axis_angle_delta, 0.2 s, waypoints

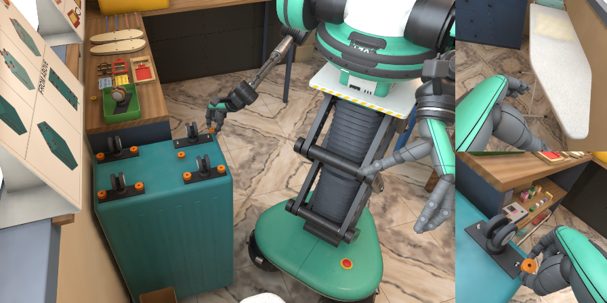R 184 -425 747, 25 -8 -97, -31 -95 1, 10, tips 15 30 124, 15 65 125, 7 44 65, -10 42 58, -21 41 52. L 483 211 1109, 59 -40 -70, -36 -91 21, 96, tips 15 12 123, 21 -106 124, 4 -106 125, -13 -107 122, -28 -104 102. Base. Camera 944 232 1568, -58 -45 -68, -60 80 -2

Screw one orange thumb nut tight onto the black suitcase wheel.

right position: 1.0 -0.7 -0.1; gripper: 0.0; thumb: 0.1 0.5 -0.1; index: 0.1 -0.6 -0.1; middle: 0.0 0.0 0.0; ring: 0.0 0.0 0.0; little: 0.0 0.0 0.0
left position: 0.0 0.0 0.0
base: 0.0 0.0 0.0
